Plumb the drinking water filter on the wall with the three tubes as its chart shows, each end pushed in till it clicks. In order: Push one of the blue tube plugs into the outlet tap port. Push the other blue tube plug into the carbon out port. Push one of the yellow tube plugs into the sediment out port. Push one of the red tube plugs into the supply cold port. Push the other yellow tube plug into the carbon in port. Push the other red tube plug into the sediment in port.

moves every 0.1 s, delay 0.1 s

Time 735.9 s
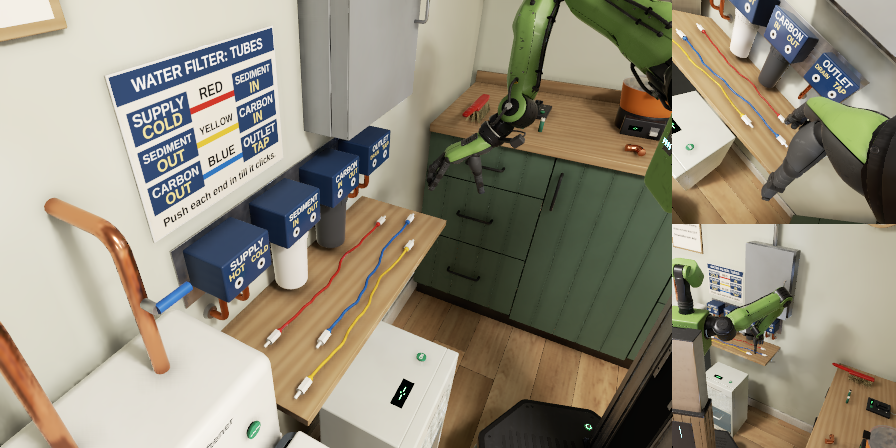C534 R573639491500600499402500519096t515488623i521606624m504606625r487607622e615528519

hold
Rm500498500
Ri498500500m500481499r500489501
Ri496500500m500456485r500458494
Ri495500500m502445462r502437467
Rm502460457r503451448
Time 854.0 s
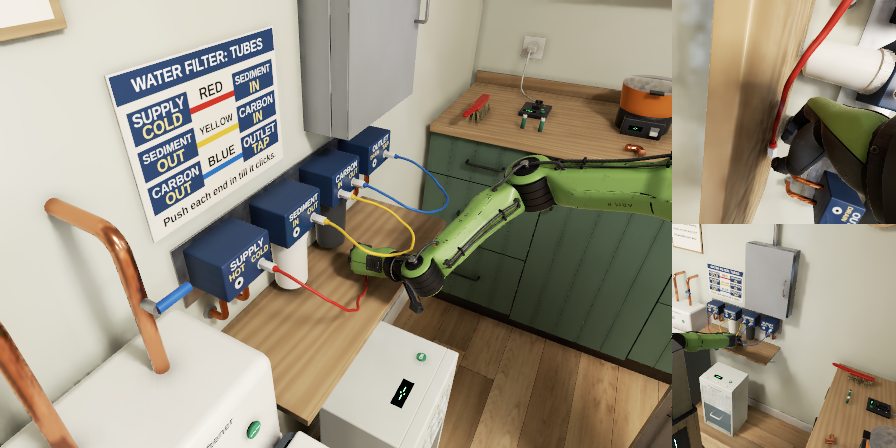C534 R517671462504543590400499505018t515524624i515570626m507544574r490540566e597612446

R501507500
hold
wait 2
Rt500505500i500494500
hold
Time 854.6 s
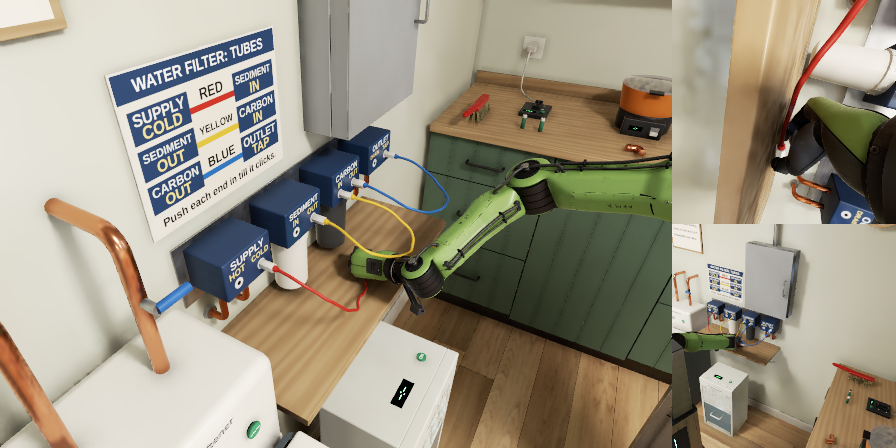C534 R517672462504544590400500504016t515525624i515569626m507544574r490540566e598613446

Rt500505500i500494500
Rt500504500i500494500
Rt500504500i501494500
Rt500504500i501493500
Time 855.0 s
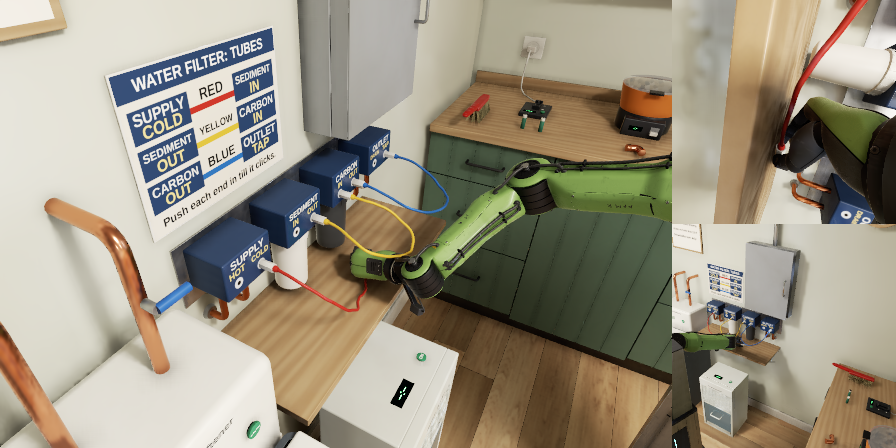C534 R517672462504544590400500504008t515530624i515562626m507544574r490540566e598613446

Rt500504500i501494500
Rt500501499i500497499
Rt500506498i500494497m500500499r500500499
Rt501510497i501490496m500500497r500500497
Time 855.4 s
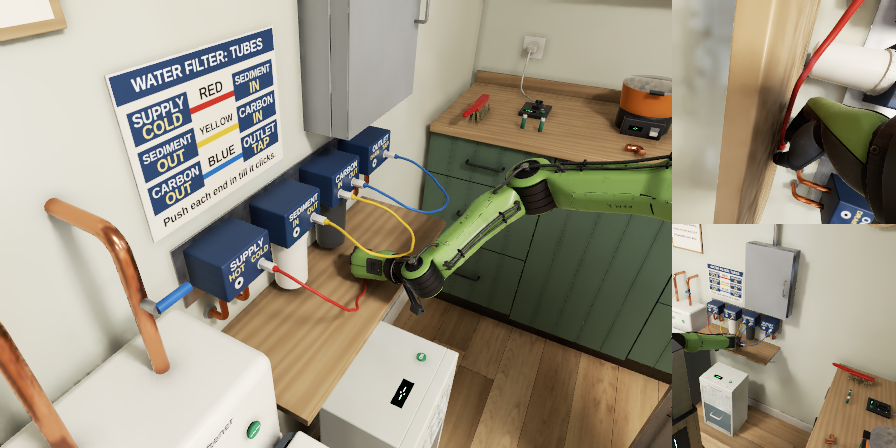C534 R517672462504544590400500504005t515531624i516558626m506544574r490540566e598613446

R500498500t501511497
R500495500501500501500m500500497r500500497
R500491500502501501500m500500497r500500497
R500488500503501501500m500500497
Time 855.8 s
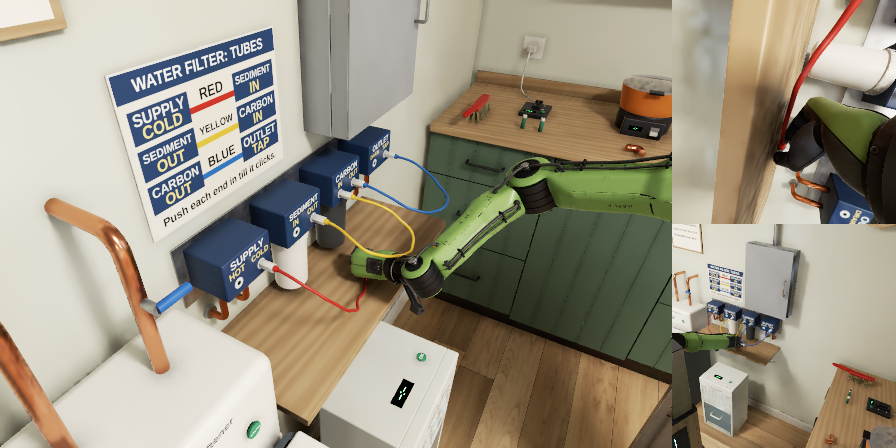C534 R517671462503543590400499504003t515533624i516558625m507544571r490540562e597612446

R500490499503501501500m500500497r500500497
hold
Rm500500497r500501497
hold
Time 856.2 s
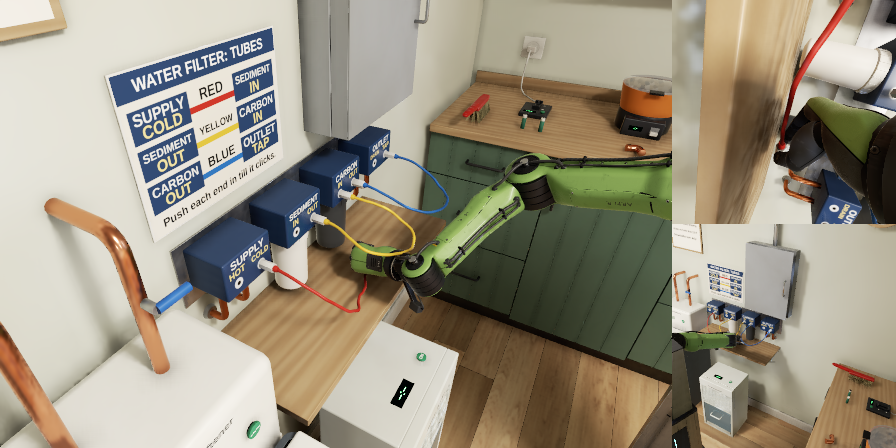C534 R517668462504540591400498505003t515533624i516558625m507544567r490541558e597611446

Rm500500497r500501498
R499498496500500499500t501514496i503486495m500500497r500501499
R499496489500499498500t501516495i503484494r500501499
R499495480500497496500t501517494i503483493m500501498r500502499
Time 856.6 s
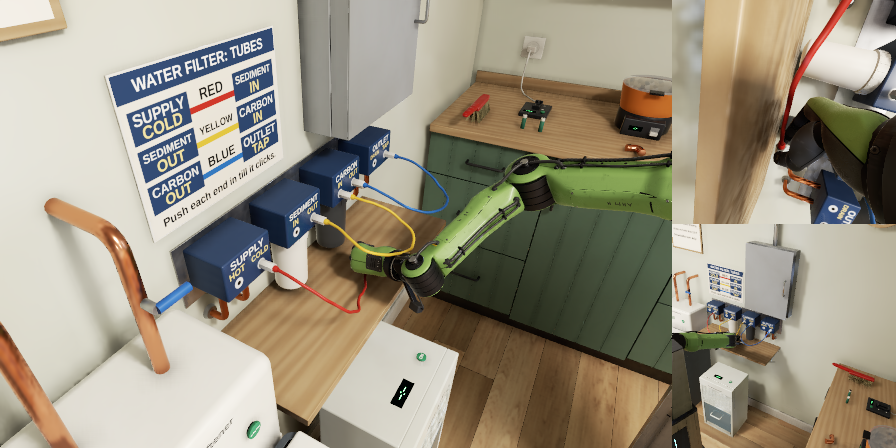C534 R517667460504540591400499505003t515533624i517557625m507544564r490542556e596611446

R499495473501495493500
R500495469503492488500
R500495467505490485500
R498494467506489483500
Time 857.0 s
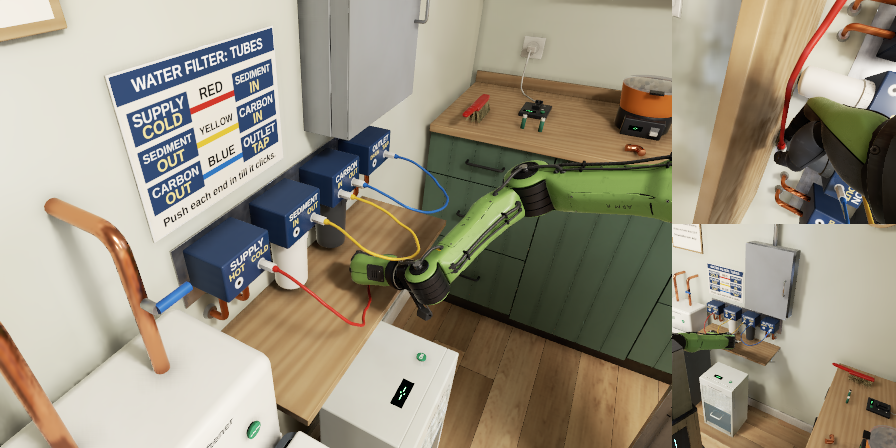C534 R517665448500536593401514495003t515533624i517557625m507545563r490544556e596615444

R496493468506488482500
R494491471507489483500
R493488473507490483500
R491484476507491484500
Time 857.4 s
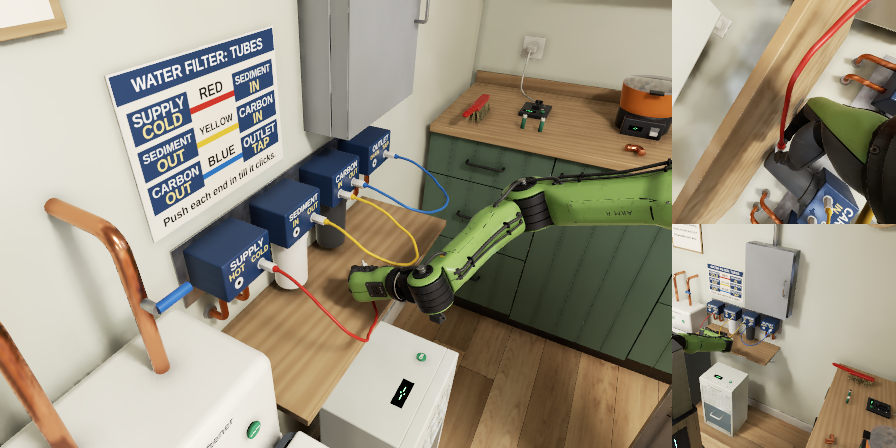C534 R514661436493528596409538483003t515533624i517557625m507545563r490544556e594621438

R489482479507491484500
R489481481507491484500
R489480483508490484500t503517495
R489479485508489483500
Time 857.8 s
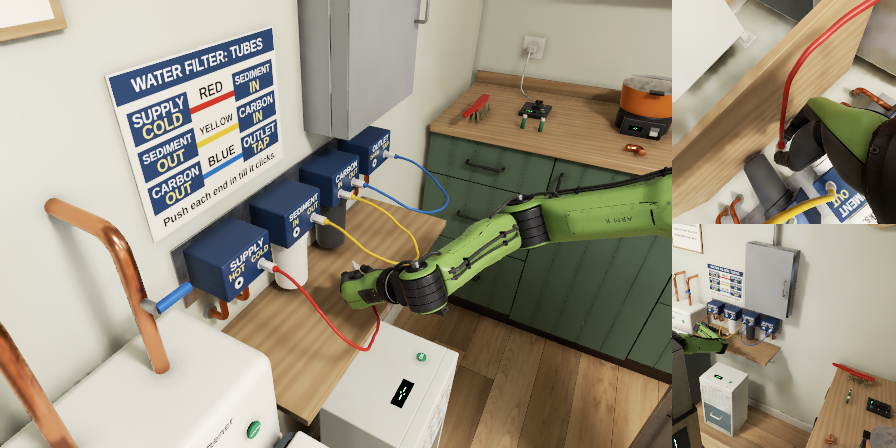C534 R509653427486520597423560477003t515533624i517557625m507545563r490544556e590625430

R488479486509489483500
R488478487508489483500
R488476489508489483500
R488475491508488483500
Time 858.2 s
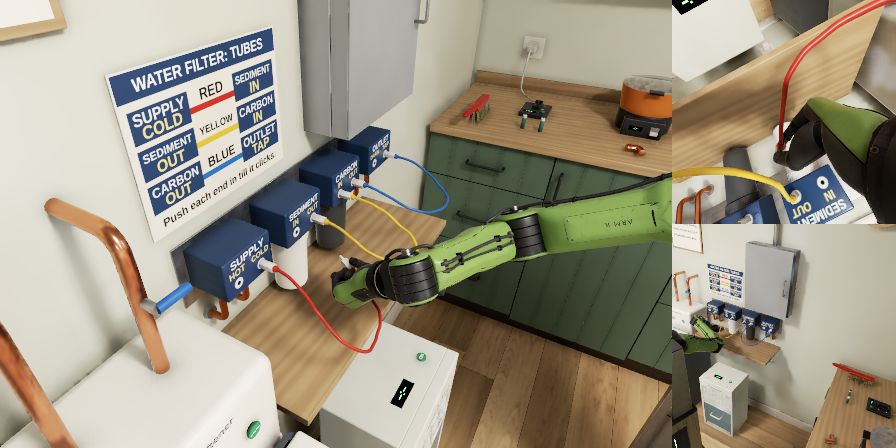C534 R504644422475513596444579474003t516533624i517557625m507545563r490544556e585626422

R488476493508488482500
R488477495508488482500
R489478497508488482500
R489481499507488484500
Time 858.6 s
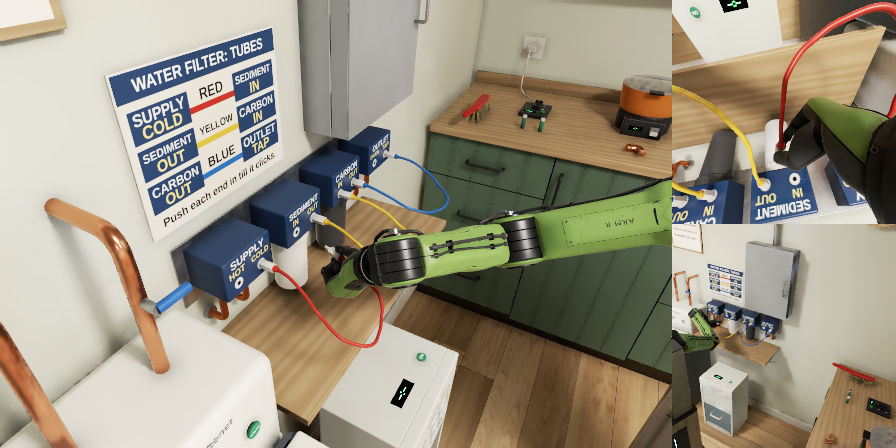C534 R498634420461511592470593477003t516533624i517557625m507545563r490544556e580624415

R488485502506489487500
R486489505504492490500
R485493507501495494500
R488497506500497498500
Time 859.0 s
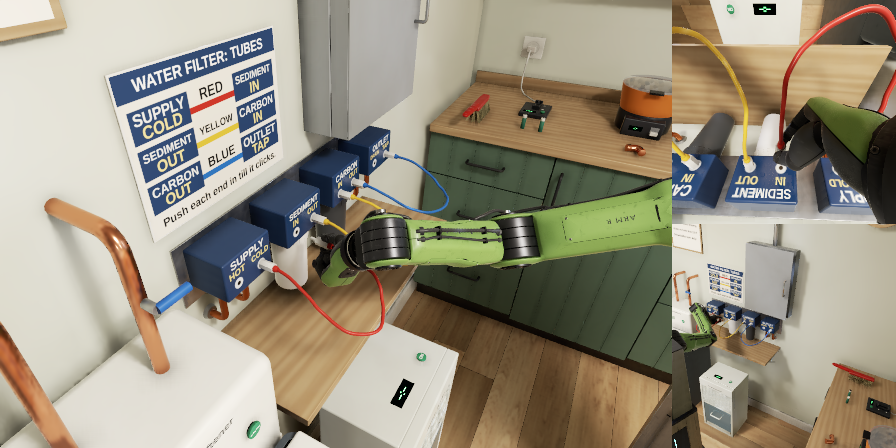C534 R492629421452512587487597479003t516533624i517557625m507545563r490544556e577620411

R494499503
hold
R500499500500500500500
hold
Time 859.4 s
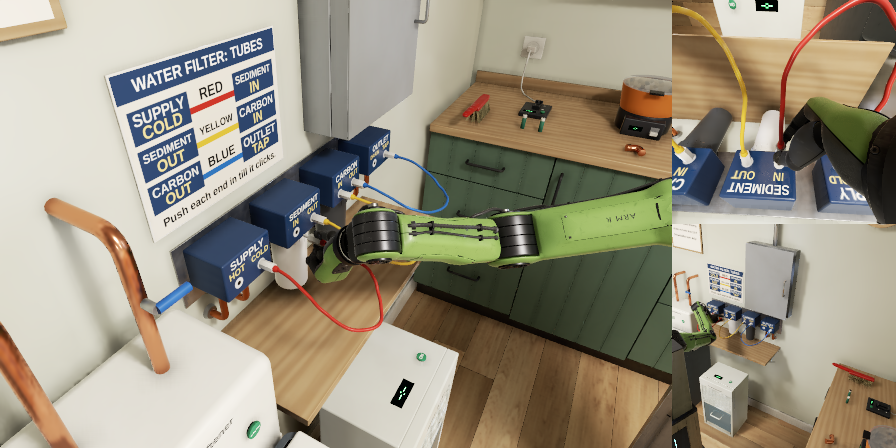C534 R490629422451512586487597479003t516533624i517557625m507545563r490544556e576620411

hold
hold
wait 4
R499500501502498500500t504527489i504475488m500500501r500499501
R498500503503496499500t506537481i507465480
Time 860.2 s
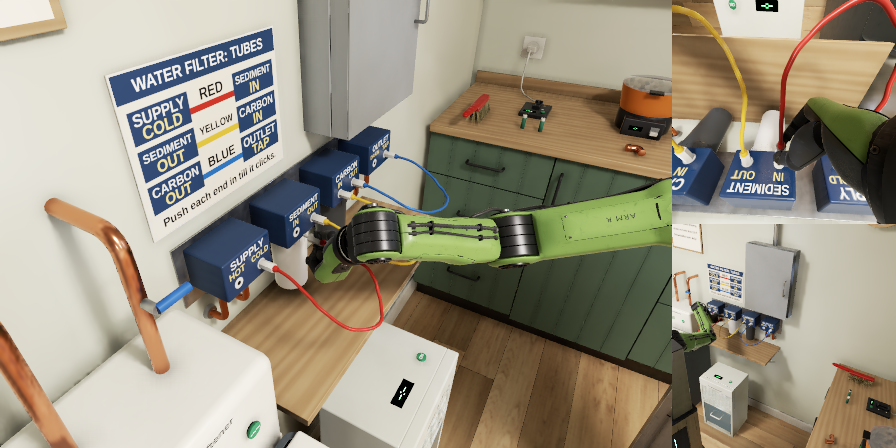C534 R490629422450512586488597480003t516533624i517557625m507545563r490543556e576620411

R497500504504495499500t505538480i507464479
R497500504504496499500i508463478
R498500503503497500500m500500499r500501499
hold
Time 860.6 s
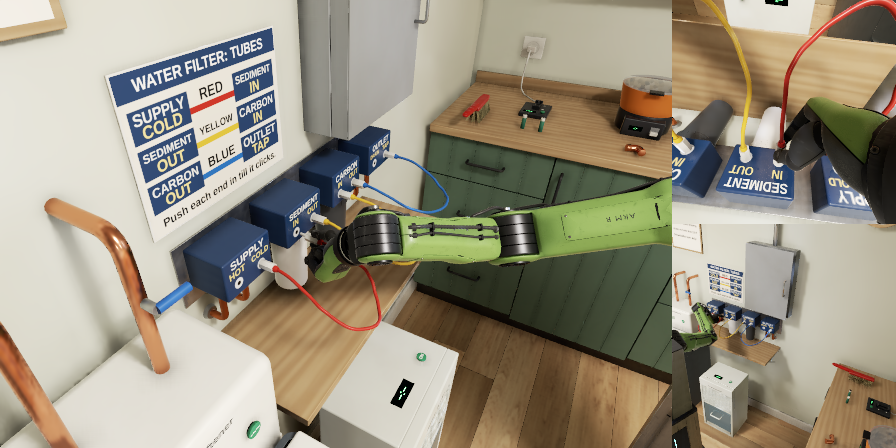C534 R489629423446508584490598484001t516535624i516558625m507545563r490543556e577620413

hold
hold
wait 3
R499499500500500497500
R499499501499500495500
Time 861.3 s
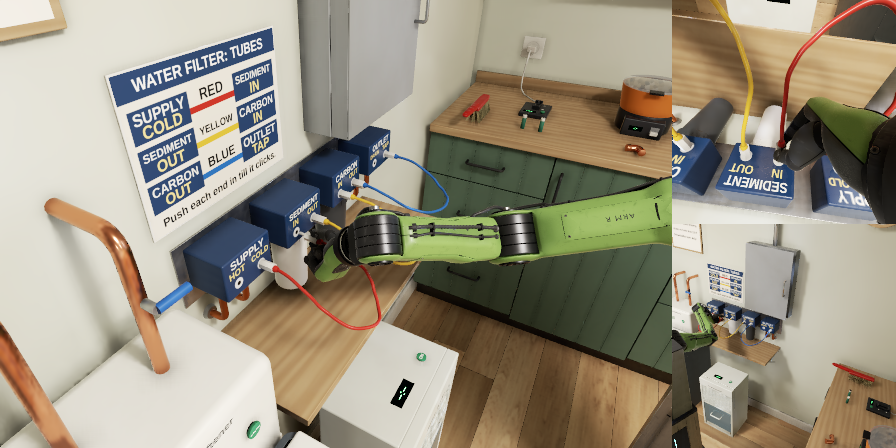C534 R489629424445508583491598485001t517535624i516558625m507545562r490544556e577620412

R498499501499500494500
R499499501499499495500
R499499501
R498499501
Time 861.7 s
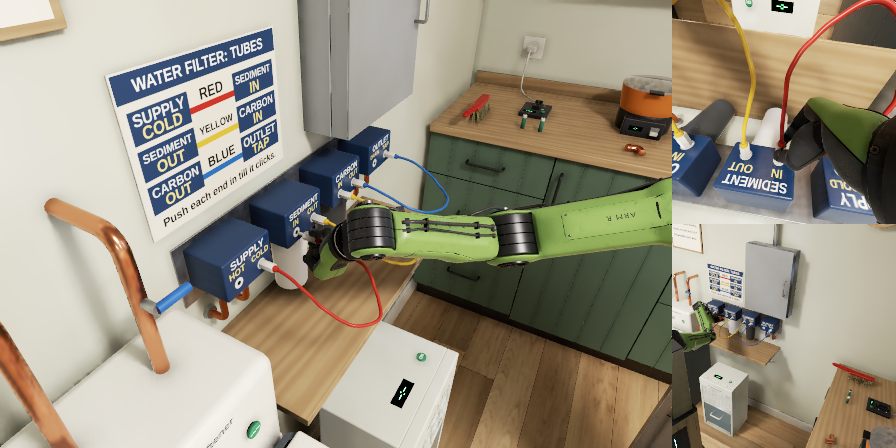C534 R488629424446512583497599484001t517535624i516558625m507545562r490544556e575619410

R497500502499500500500
R496500503
R495500503499500500500
R495499502499500501500
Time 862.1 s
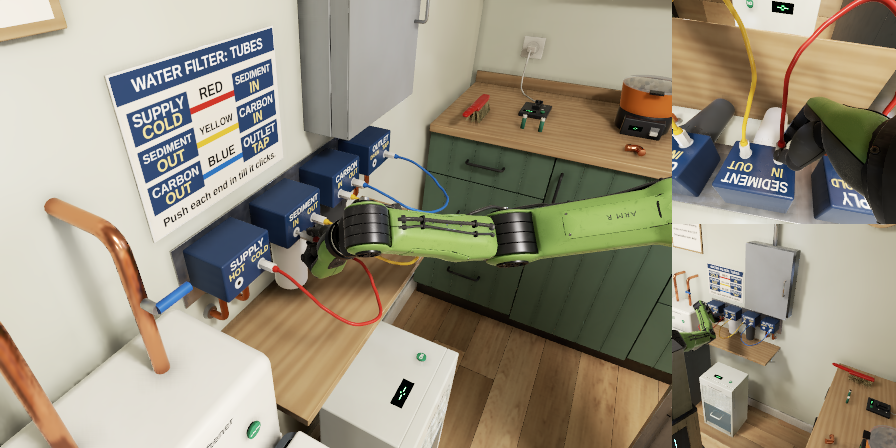C534 R486629425446513583498598483001t517535624i516558626m507545562r490544556e575618409

R495500502t503536481i509461477
R495500504499500501500
R494500505
R494500504
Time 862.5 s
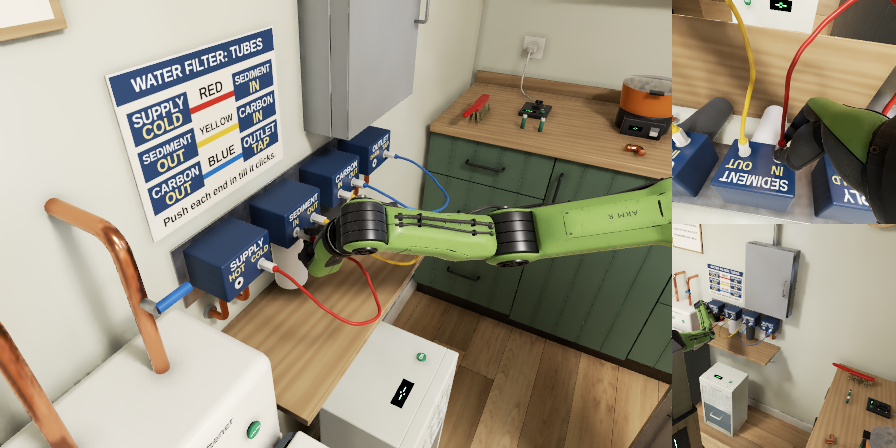C534 R485629426446514583497598481001t517536623i516558626m507545562r490544556e574617409

R493499504499499501500
R491500506
R490500507498500501500t502535482i508461477
R489500508
